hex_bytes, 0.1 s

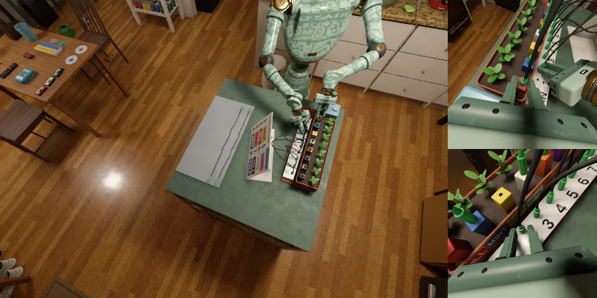R 395 1157 637, 35 70 -62, -88 1 -47, 23. L 484 1090 705, -16 70 -69, -97 0 23, 22. Base. Camera 2093, -8 90 42, 100 9 0

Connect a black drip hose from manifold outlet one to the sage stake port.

81C7FC7B7800800800CB78128007CE800800800CC9800800800
